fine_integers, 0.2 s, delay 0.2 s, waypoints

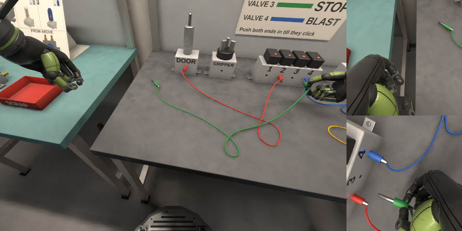R 508 -469 67, 42 74 -52, -7 -55 -83, 0, tips 18 36 105, 18 58 107, 7 45 63, -10 42 56, -22 42 51. L 399 247 153, -24 -42 -88, -91 -22 35, 13, tips 17 -27 106, 17 -66 108, 6 -43 74, -10 -41 66, -22 -39 59. Base. Head 0 49. Camera 99 -1 392, 65 0 -76, 0 -100 0
50778,-46854,6651,-21270,3243,-4362,25,1766,3610,10519,1842,5814,10674,650,4457,6316,-967,4244,5612,-2192,4199,5077,39929,24656,15283,21305,-15656,801,1253,1728,-2720,10606,1734,-6634,10751,649,-4312,7385,-976,-4057,6624,-2163,-3934,5905,0,0,0,-3,8559

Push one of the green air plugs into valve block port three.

52378,-47255,3851,-20255,4215,-4793,0,1984,5358,9511,2231,4228,9727,652,4382,6375,-980,4213,5613,-2111,4063,5170,39935,24722,15283,21291,-15649,811,1265,1737,-2726,10606,1725,-6611,10740,648,-4402,7314,-977,-4061,6639,-2145,-3934,5908,6,59,-3,-17,8544
